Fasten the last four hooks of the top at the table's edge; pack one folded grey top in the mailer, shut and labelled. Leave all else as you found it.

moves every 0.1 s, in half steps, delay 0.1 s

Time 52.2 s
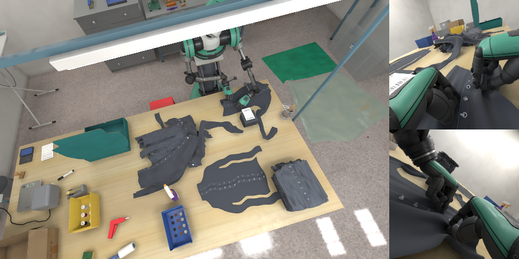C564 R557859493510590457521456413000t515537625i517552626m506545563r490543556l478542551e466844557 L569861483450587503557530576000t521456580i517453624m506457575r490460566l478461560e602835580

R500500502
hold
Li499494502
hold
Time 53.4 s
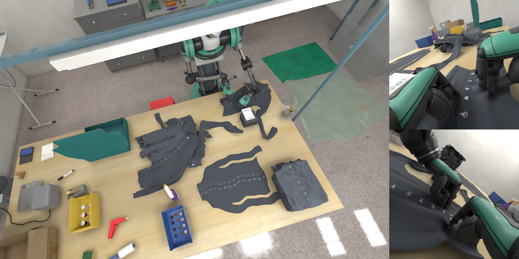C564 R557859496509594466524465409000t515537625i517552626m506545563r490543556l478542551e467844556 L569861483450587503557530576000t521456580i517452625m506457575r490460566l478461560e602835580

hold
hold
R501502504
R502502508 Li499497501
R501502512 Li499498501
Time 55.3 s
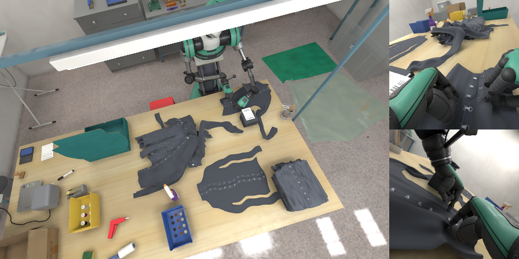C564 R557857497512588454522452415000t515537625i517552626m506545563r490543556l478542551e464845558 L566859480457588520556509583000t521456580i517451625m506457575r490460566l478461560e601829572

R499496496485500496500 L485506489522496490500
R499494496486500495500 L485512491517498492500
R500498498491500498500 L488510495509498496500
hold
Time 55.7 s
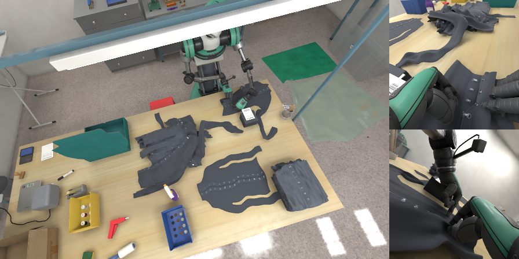C564 R557856495515582445521443421000t515537625i516552626m506545563r490543556l478542551e462845558 L563860479462586533553491584000t521456580i517453624m506457575r490460566l478461560e599825565

R500500502
hold
hold
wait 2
R499498502
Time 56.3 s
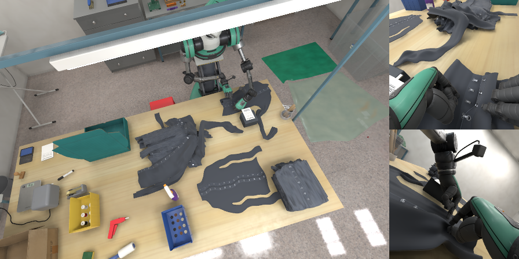C564 R557856495515581443521441422000t515537625i516552626m506545563r490543556l478542551e461845558 L563860478462586534552490585000t521456580i517453624m506457575r490460566l478461560e598824564

hold
hold
hold
R499490504486500495500
R499484506478500493500 L500502500
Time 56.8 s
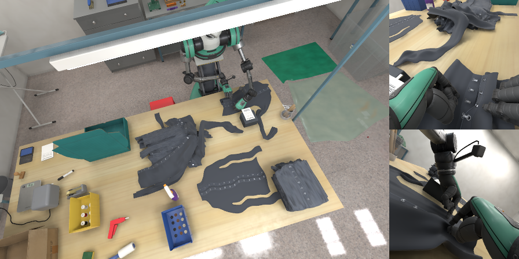C564 R557856496515581443521442422000t515537625i516552626m506545563r490543556l478542551e461846558 L563860478462586534552490585000t521456580i517453624m506457575r490460566l478461560e598824564

R501488498478500493500e492498494 L498504500
R504496483487500497500 L498504500
R504504474 L500504500
R504510474502500500500 L500504500
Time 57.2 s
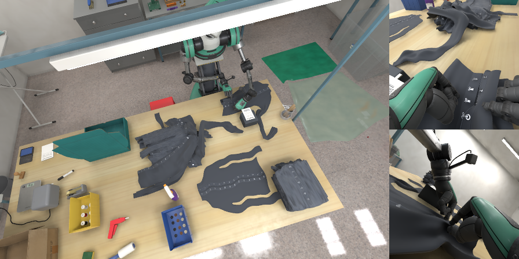C564 R557853494518573434518431430000t515537625i516552626m506545563r490543556l478542551e460845558 L563861479462586534552490585000t521456580i517453624m506457575r490460566l478461560e598825564

R502512483509500502500 L500504500
R500512492511500503500 L500506500i500498501
R500508500
Li499497501
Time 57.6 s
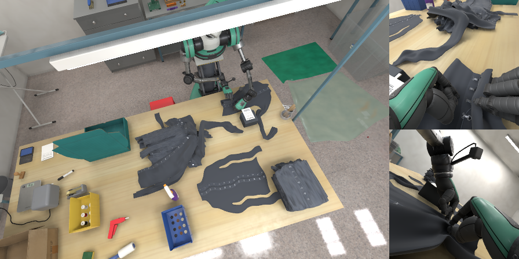C564 R557856491517576437519434427000t515537625i516552626m506545563r490543556l478542551e461845556 L563861478462586534552490585000t521456580i518454624m506457575r490460566l478461560e598825564

R500502500502500500500 L500504502
Li499496501
hold
Li499496501
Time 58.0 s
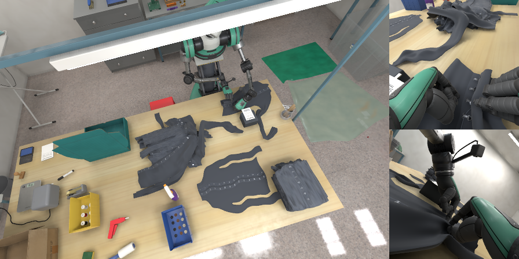C564 R557857491517577438519436426000t515537625i516552626m506545563r490543556l478542551e461845557 L563861478462586534552490585000t521456580i517454624m506457575r490460566l478461560e598825564

hold
R500498500498500500500 Li499495502
R499494506491500498500
R499490515483500496500 Li499494502
R499486521476500494500
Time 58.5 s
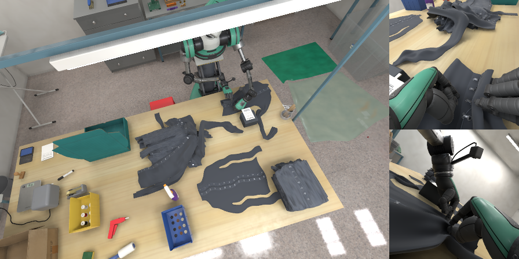C564 R557856492517574435519433428000t515537625i516552626m506545563r490543556l478542551e461845557 L563861478462586534552490585000t521456580i517453624m506457575r490460566l478461560e598825564

R501484520473500492500
R502484516473500492500
R503486514476500494500 Li499494502
R502490508483500496500i509460474
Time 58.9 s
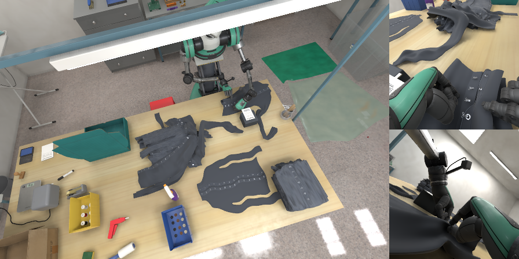C564 R558852495520561423515420441000t515537625i516552626m506545563r490543556l478542551e459846559 L563861478462586534552490585000t521456580i517453624m506457575r490460566l478461560e598825564

hold
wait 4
Li498493502
R501500498
hold
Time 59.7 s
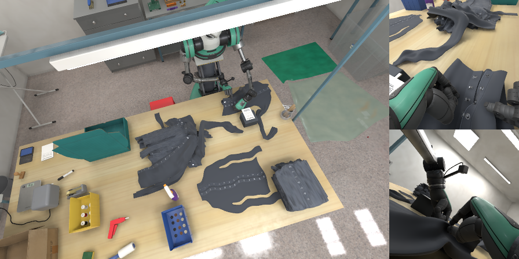C564 R558851496521556420515417446000t515537625i516553626m506545563r490543556l478542551e459846559 L563861478462586534552490585000t521456580i517453624m506457575r490460566l478461560e598825564

hold
hold
R498500500 L498492500
R499500502 L495480503
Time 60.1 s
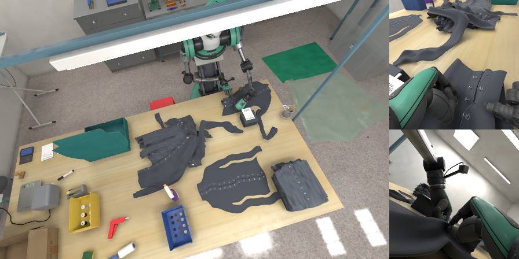C564 R558851495521556420514417446000t515537625i516553626m506545563r490543556l478542551e459846558 L563861478462586534552490585000t521456580i517453624m506457575r490460566l478461560e598825564

L488476509
R499500504 L481480517i500502500
Re501498496 L477488522i501505499
L476498520i501505499
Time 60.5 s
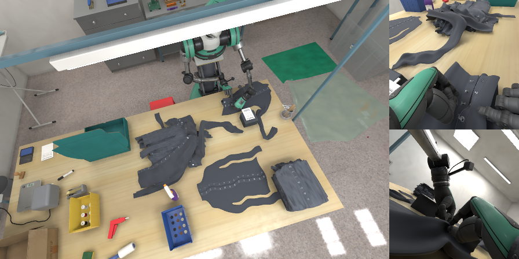C564 R558851496521556420515417446000t515537625i516553626m506545563r490543556l478542551e459846559 L560857481462586534552490585000t521456580i516448626m506457575r490460566l478461560e599826566

R500500502 L483514514
R499502502 L493522506
L499524502
R499500502 L499518502
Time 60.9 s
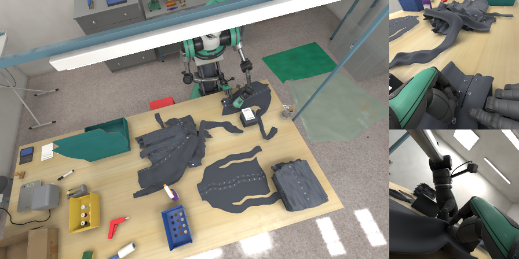C564 R558851496521556420515417446000t515537625i516553626m506545563r490543556l478542551e459846558 L557860483462586534552490585000t521456580i517452625m506457575r490460566l478461560e598828568

L498510500
R500500502
hold
Li499498501
Li499497501
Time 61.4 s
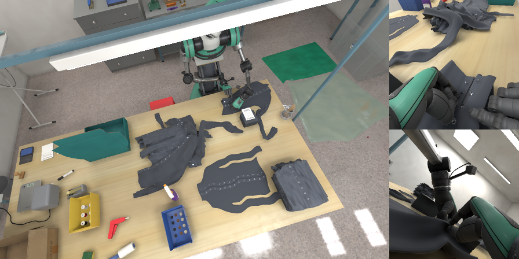C564 R558852496521556420515417446000t515537625i516552626m506545563r490543556l478542551e459846558 L557861483462586534553490585000t521456580i518454624m506457575r490460566l478461560e598829568

hold
Li499496501
hold
R500498502
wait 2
Li499495502
hold
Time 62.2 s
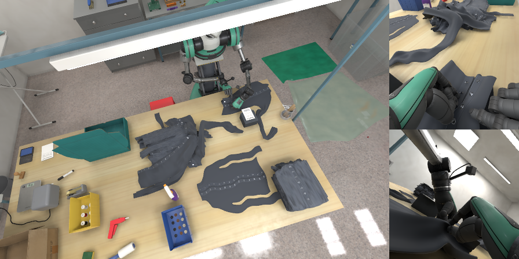C564 R558851497521556420515417446000t515537625i516552626m506545563r490543556l478542551e459846559 L557861483462586534553490585000t521456580i518455624m506457575r490460566l478461560e598829568

R501500496 Li499494502
R502502489 Li499494502
R502506483502500500500 Li499494502
R500510484504500501500 Li499494502
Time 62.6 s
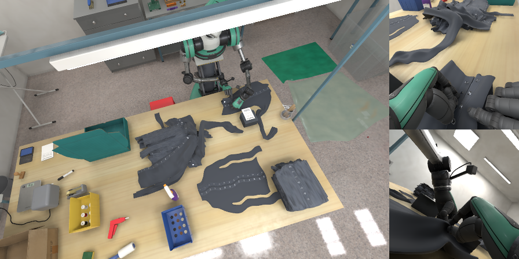C564 R558852496521556420514417446000t515537625i516552626m506545563r490543556l478542551e459846558 L557861483462586534553490585000t521456580i517453624m506457575r490460566l478461560e598829568

R499510488506500501500 Li499493502
R499506494504500501500
Li498493502
hold
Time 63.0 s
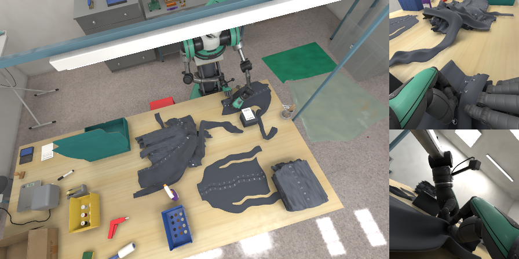C564 R558853494521559422515419443000t515537625i516552626m506545563r490543556l478542551e459845558 L557861483462586534553490585000t521456580i517453624m506457575r490460566l478461560e598829568

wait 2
R497504505504500501500 Li498493502
R496508507509500504500
R494512510515500504500
R494512508520500505500 Li498492502
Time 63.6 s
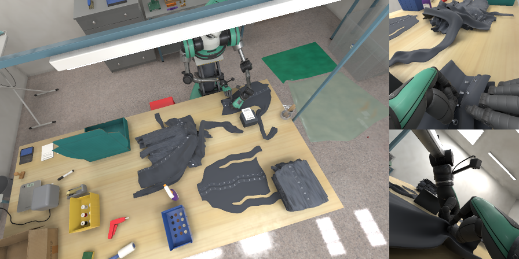C564 R557855495520562424516422440000t515537625i516552626m506545563r490543556l478542551e459846558 L557861483462586534553490585000t521456580i517453624m506457575r490460566l478461560e598829568

R495514505522500507500
R497514503522500507500
R498510500515500504500
hold
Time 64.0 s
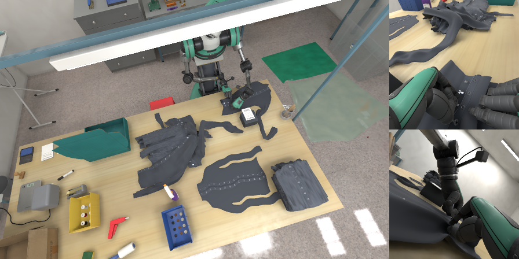C564 R556858496517573434519432429000t515537625i517552626m506545563r490543556l478542551e459846560 L557861483462586534553490585000t521456580i517453624m506457575r490460566l478461560e598829568

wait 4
R500500498 Li498492502
hold
hold
L507494496
L516484488
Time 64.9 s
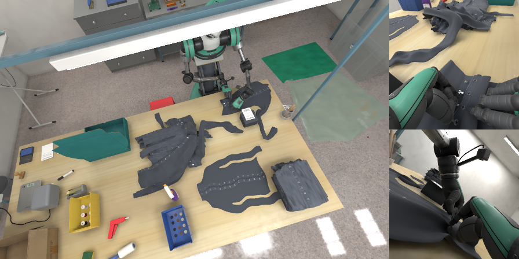C564 R556858496517574435519433428000t515537625i517552626m506545563r490543556l478542551e459846560 L557861483462586534553490584000t521456580i517452624m506457575r490460566l478461560e598829568

L524486480500500500500
L528498479i500499500
L521512487i500503499
R500500500 L511518493i501503499
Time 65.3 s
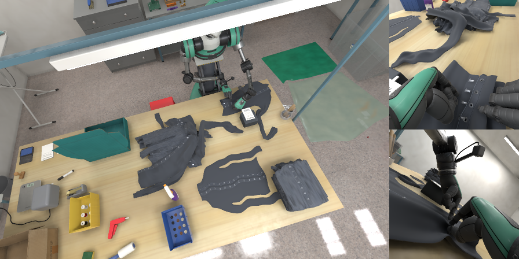C564 R556858496517574435519433428000t515537625i517552626m506545563r490543556l478542551e459846560 L561859480462586534553490584000t521456580i517449626m506457575r490460566l478461560e598826566

R501500496496500499500
R502502493493500498500e500496492
R504502491491500498500 Li499498501
R504502491491500498500 L500504502
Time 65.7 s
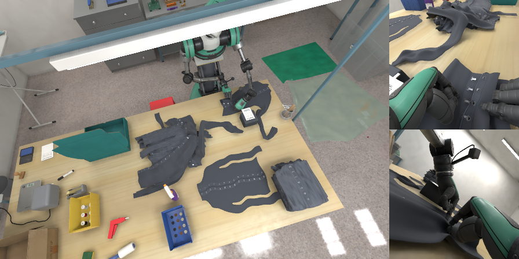C564 R556858495518572433518431430000t515537625i517552626m506545563r490543556l478542551e459846560 L562861479462586534553490584000t521456580i518454624m506457575r490460566l478461560e598825565

R502500493493500498500 Li499497501
R501500498
hold
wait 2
R500494500 Li499497501
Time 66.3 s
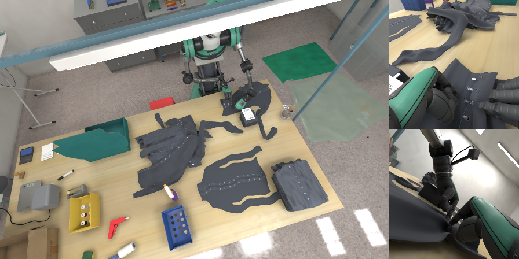C564 R557858494518569430517428433000t515537625i516552626m506545563r490543556l478542551e459846559 L562861479462586534553490584000t521456580i517453624m506457575r490460566l478461560e598825565

R498490499500502500500
R495490497500508500500 L502504501
R494494493502514500500
R496502491504512501500
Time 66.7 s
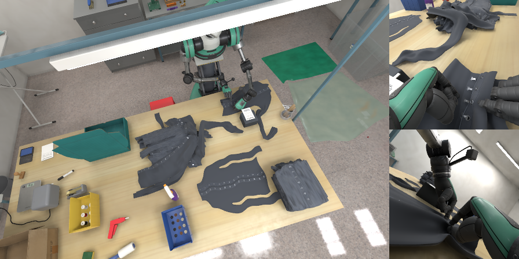C564 R556857494516569430515428432000t515537625i517552626m506545563r490543556l478542551e460846559 L562861479462586534553490584000t521456580i517453624m506457575r490460566l478461560e598825565

R500506492507506502500 L504506501
R501506494
R501502496
Li499497501
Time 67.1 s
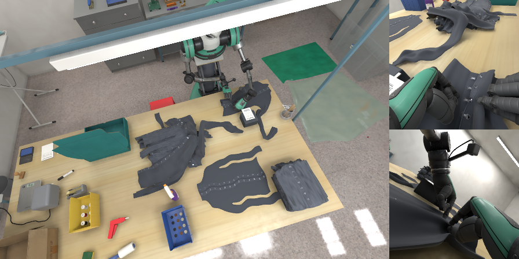C564 R556857492513572432513430429000t515537625i517552626m506545563r490543556l478542551e462846560 L563861479462586534553490584000t521456580i517452624m506457575r490460566l478461560e598825565

hold
hold
L503492503
L504480507
L510480516
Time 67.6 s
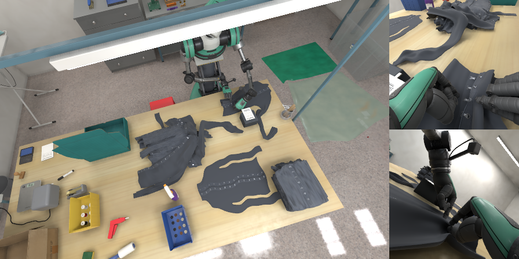C564 R556858492513572432513430429000t515537625i517552626m506545563r490543556l478542551e462846559 L563860479462586534553490584000t521456580i517450625m506457575r490460566l478461560e598825565

L514486525i500501500
L518496533i500502499
L518500533e526508531
L517508527i500501500
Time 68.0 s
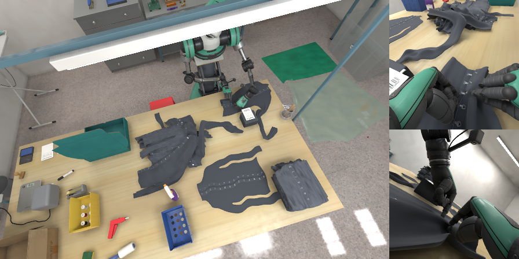C564 R556858492513572432513430429000t515537625i517552626m506545563r490543556l478542551e462846559 L566858484462586534552490585000t521456580i517452625m506457575r490460566l478461560e602827569

L513512519
L507518511
R500498502 L503516503
R500492510496500499500 L500510500
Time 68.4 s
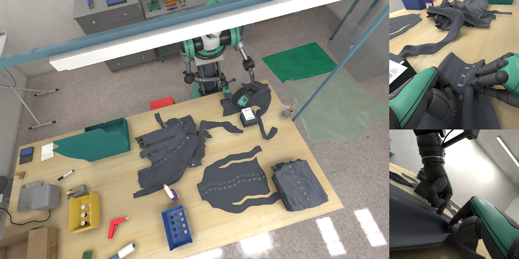C564 R556858492513572432513430429000t515537625i517552626m506545563r490543556l478542551e462846559 L568860488462586534553490584000t521456580i517452625m506457575r490460566l478461560e605828573

R502484518491500498500
R506476517483500496500 L500506502
R508474508478500495500
R507482502483500496500
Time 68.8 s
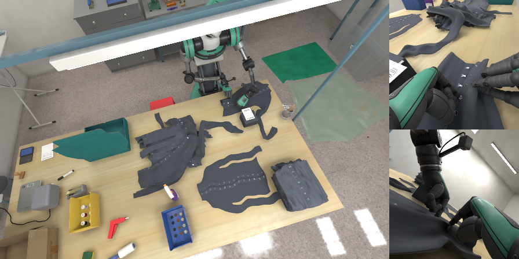C564 R556855495514568427512426434000t515537625i517552626m506545563r490543556l478542551e462846560 L568861488462586534553490584000t521456580i517453624m506457575r490460566l478461560e604828573

hold
Li500498501
hold
Li499497501
hold
R500498500
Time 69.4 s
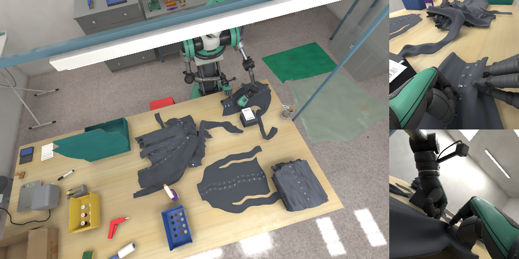C564 R557852495515562423511421439000t515537625i517552626m506545563r490543556l478542551e463846560 L568861488462586534553490584000t521456580i517453624m506457575r490460566l478461560e604828573

R504498491 Li499496501
R506500482
R508502475
R506504476
R504502485 Li499495502
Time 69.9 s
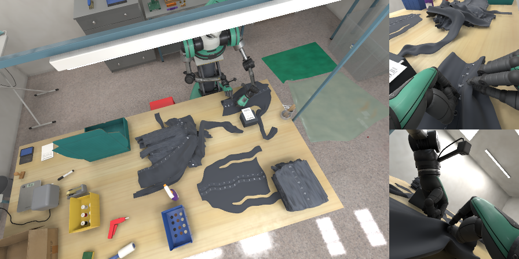C564 R558852492515562423511421439000t515537625i517552626m506545563r490543556l478542551e464846559 L568861488462586534553490584000t521456580i517454624m506457575r490460566l478461560e604828573

hold
R500500498
R500500498 Li499495502
hold
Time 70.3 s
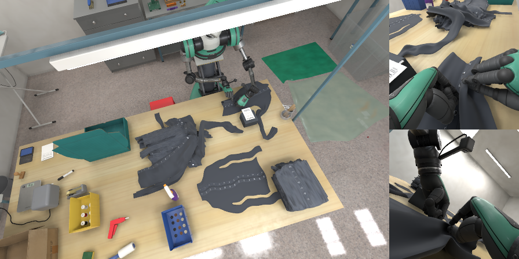C564 R559853490515562423511421439000t515537625i517552626m506545563r490543556l478542551e465845558 L568861488462586534553490584000t521456580i517453624m506457575r490460566l478461560e604828573

hold
hold
R498504509e495500497
R496506515 Li499494502
R494512516504500501500
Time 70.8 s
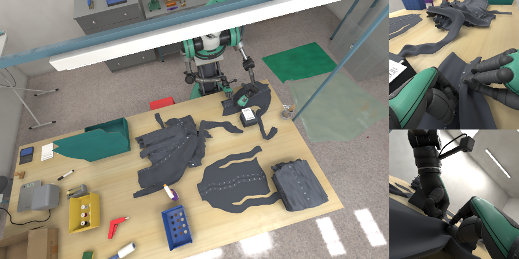C564 R559853490515562423511421439000t515537625i517552626m506545563r490543556l478542551e464845558 L568861488462586534553490584000t521456580i517453624m506457575r490460566l478461560e604828573

R495514514509500502500
R498518509515500504500
R497518505519500504500
R498512500515500503500
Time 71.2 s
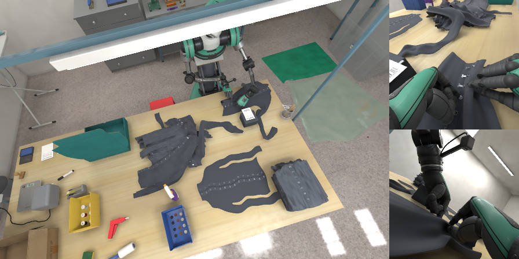C564 R557856493514566426512425435000t515537625i517552626m506545563r490543556l478542551e463846559 L568861488462586534553490584000t521456580i517452624m506457575r490460566l478461560e605828573

hold
hold
hold
R499500502511500502500 Li498494502
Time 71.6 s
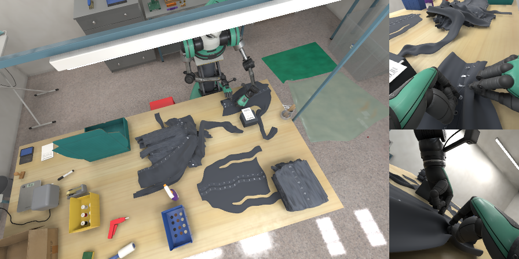C564 R557858494513571431513429430000t515537625i517552626m506545563r490543556l478542551e463846560 L568861488462586534553490584000t521456580i517452624m506457575r490460566l478461560e605828573

R497500505522500505500
R497498505528500505500
R497500503528500505500
R496500501528500505500
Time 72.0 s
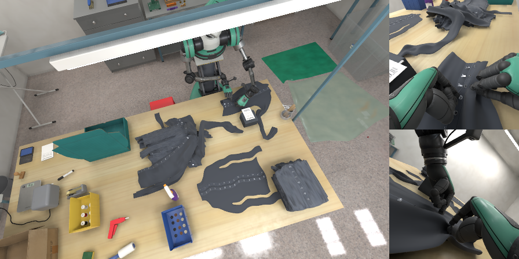C564 R557858495511579439514438423000t515537625i517552626m506545563r490543556l478542551e464846561 L568861488462586534553490584000t521456580i517452624m506457575r490460566l478461560e605828573

R498498500531500507500e515496492
R500498500531498507500
R500496498528498505500i509461475
R499496496528500505500t504529486i506472485m500500502r500499502l500499501 Li498493502
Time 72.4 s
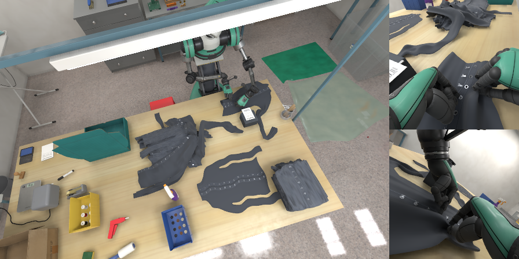C564 R556858496508590456517456412000t515537625i517552626m506545563r490543556l478542551e467846560 L568861488462586534553490584000t521456580i517452624m506457575r490460566l478461560e605828573

R499494496526500506500t501506496i501497497m500499507r500498506l500499503
R499492496526500506500t500489500i498518501m500500508r500499506l501497506
R495488497524500504500t500487500i498519500m500500506r500498508l501498507
R495486497522500505500t500485501i498519499m500501503e516488480
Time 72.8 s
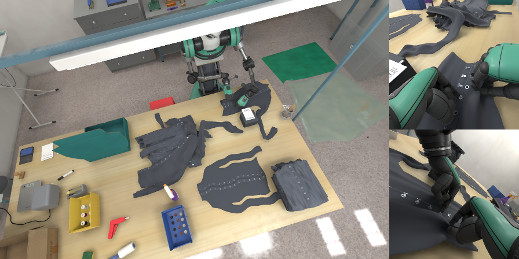C564 R556857496505596474518473405000t515536623i516555625m506544569r490541561l478540554e472845558 L568861488462586534553490584000t521456580i517452625m506457575r490460566l478461560e605828573

R493488498519500504500t500493500i500507499m500500502e508486473
R487492497513500503500t500498500i500501500e496488474
R479498497511500502500t500501500i500498501e486492483
R474500496509500502500m500499501e483496488
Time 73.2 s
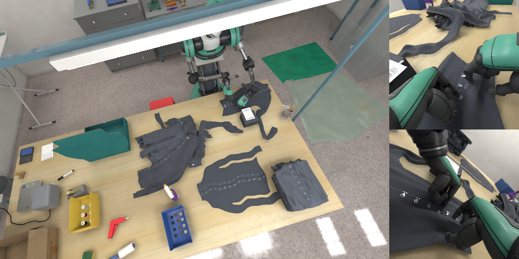C564 R554855496503599487518486403021t515523624i515572625m506544573r490540566l478539559e474842554 L568861488462586534553490584000t521456580i517452625m506457575r490460566l478461560e605828573

R476500494507500502500
R485502496m500499501
Rm500500501
hold
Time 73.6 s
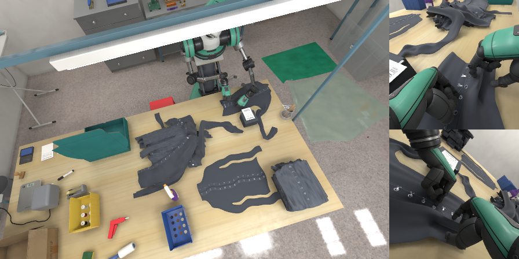C564 R550855496502600491518491402019t515523624i515571626m506543573r490540566l478539559e471842552 L568861488462586534553490584000t521456580i517452625m506457575r490460566l478461560e605828573

hold
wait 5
R509502494504500501500
R516504490508500500500
R516512490511500502500
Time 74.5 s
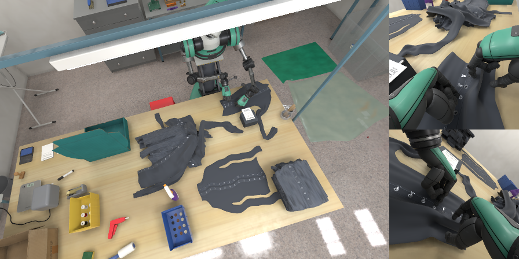C564 R551855495501600493518492402019t515523624i515571626m506543574r490540566l478539559e471842552 L568861488462586534553490584000t521456580i517452625m506457575r490460566l478461560e605828573

R509518494511500502500
R503518497509500502500e504496493
R502518500507500502500e495494489
R500516500504500501500e491494488
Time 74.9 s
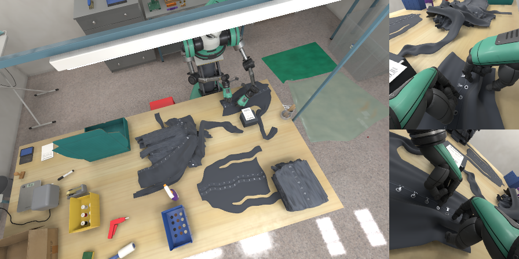C564 R552858495500600499518499402019t515523624i515571626m506543574r490540566l478539559e474841551 L568861488462586534553490584000t521456580i517452625m506457575r490460566l478461560e605828573

R500514500504500501500e491494490
Re494496493 Li499494501
R500504500
hold
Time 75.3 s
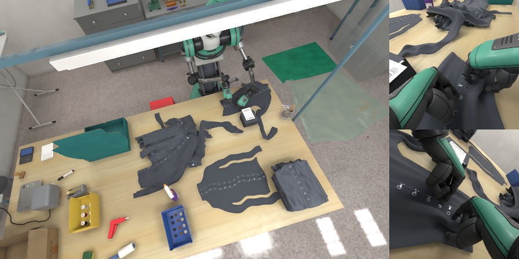C564 R552860495500600501518501402019t515523624i515570626m506543574r490540566l478539559e473839549 L568861488462586534553490584000t521456580i517452625m506457575r490460566l478461560e605828573

Ri500499499 Li499495501
hold
Rt500505500i500494500 Li499499501
R500504498i500496500 Li500502500
R501504496i500496500 Li500503500
Rt500505500i501494500 Li501506498
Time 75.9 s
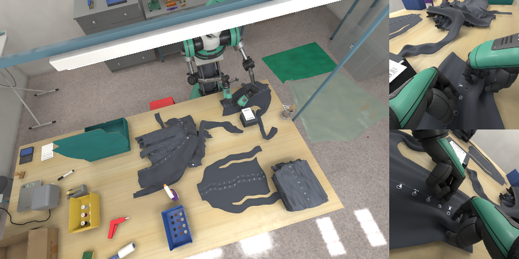C564 R552860494500600501518501402015t515526624i515568626m506544574r490540566l478539559e473839549 L568861488462586534553490584000t521456580i517452624m506457575r490460566l478461560e604828573

R501504496i500495500 Li501506498
R501504496t500505500i500495500 Li500502499
Rt500505500i501494500 Li501503499
R501504498t500505500i501494500 Li500502499
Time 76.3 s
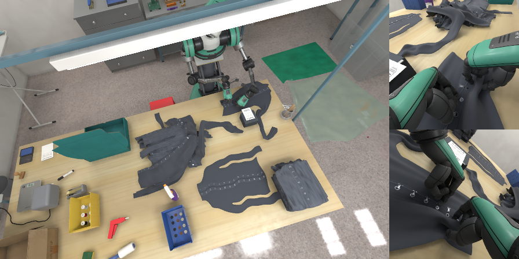C564 R552860494500600501518501402009t515530625i515564626m506544574r490540566l478539559e473839548 L568861488462586534553490584000t521456580i518458622m506457575r490460566l478461560e604828573

R501504496t500506500i501494500 Li500501499
R501506496t500507499i501493499
R501506498t500507499i501493499 Li500499500
R501506498t500507499i501493499
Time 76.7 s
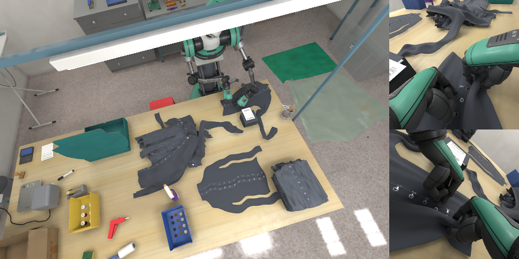C564 R553860493500600501518501402003t515533625i516559626m506544574r490540566l478539559e474839548 L568861488462586534553490584000t521456580i518459621m506457575r490460566l478461560e604828573

Rt501509497i501491497
Rt503525490i504476489m500500497r500501498l501501498
R500506500t505539480i508464479r500500497 Li500501500
R500504500t505541478i508461476m500500497l501500497
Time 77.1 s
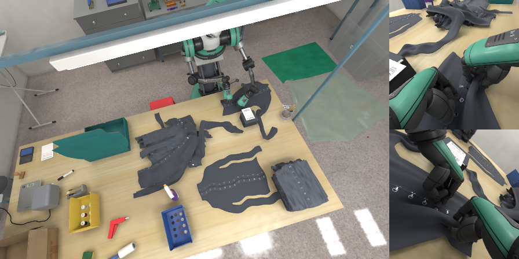C564 R553860492500600501518501402000t515536625i516556626m506544574r490540565l479539559e474838548 L568861488462586534553490584000t521456580i519459621m506457575r490460566l478461560e604828573

R500502502494500499500m500500497r500500497l501500498
R499498504481500496500m500500497r500500497l500500498
R498496507469500493500m500500497l500500498
R498494509465500492500m500500497r500500497l500500498
